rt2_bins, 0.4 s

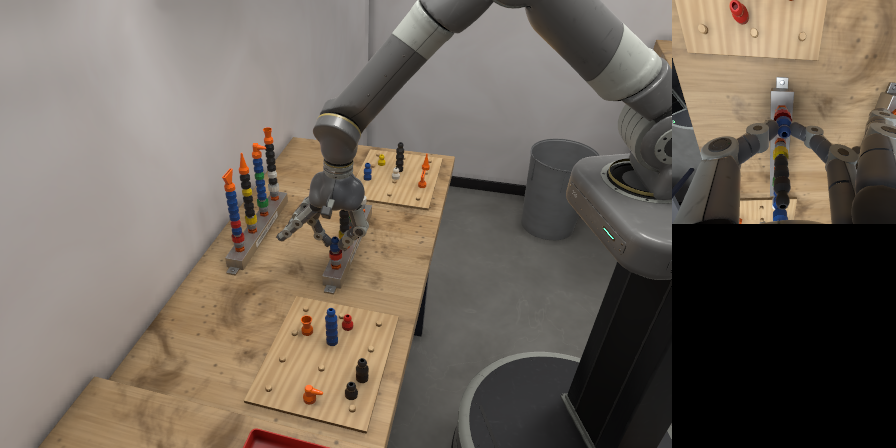R 615 -159 102, 5 -2 -100, 92 -40 6, 13, tips 0 -19 176, 30 114 166, 0 17 177, -30 109 169. Base. Camera 708 776 840, -8 -80 -60, -99 12 -2

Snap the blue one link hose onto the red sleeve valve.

0 128 128 126 128 128 128 255 128 128 128 128 128 128 128 128 128 128 128 128 128 128 128
